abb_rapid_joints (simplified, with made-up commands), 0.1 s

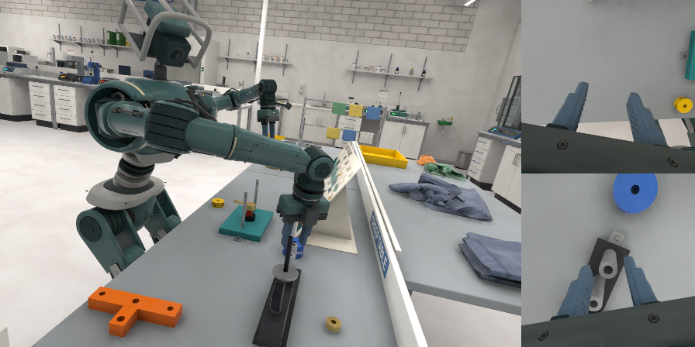R joints 98 39 -109 76 -70 79 -92, 534 -226 94, -10 15 -98, 82 57 0, 38. L joints 134 84 -110 130 -77 97 31, 336 329 234, 16 -5 -99, -25 -97 0, 48. Torso joints 351. Base. Camera 571 -902 448, -19 94 -28, 97 23 11
T_ROB_R: MoveAbsJ [98.1,39.0,-108.6,75.9,-70.1,78.5,-91.5], v10, fine, tool0;
T_ROB_R: g_MoveTo 37.8;
T_ROB_L: MoveAbsJ [133.7,84.3,-110.4,129.5,-76.9,96.6,31.2], v10, fine, tool0;
T_ROB_L: g_MoveTo 47.8;
Set_torso [351.3];
Set_base [0.0,0.0,0.0];

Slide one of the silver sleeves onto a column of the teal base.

T_ROB_R: MoveAbsJ [95.7,38.7,-109.0,75.5,-71.2,76.3,-91.9], v150, fine, tool0;
